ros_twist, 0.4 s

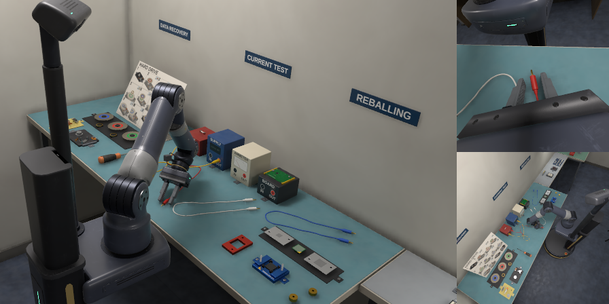R 329 192 15, -68 -34 -65, -44 90 0, 34. Base. Camera -516 -1078 1018, 59 66 -46, 76 -64 6

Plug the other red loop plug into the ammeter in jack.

twist: {linear: {x: 0.001, y: 0.001, z: -0.001}, angular: {x: 0.01, y: -0.01, z: 0.00}}
gripper: {position: 0.000}
cmd_vel: {linear: {x: 0.000, y: 0.000}, angular: {z: 0.000}}
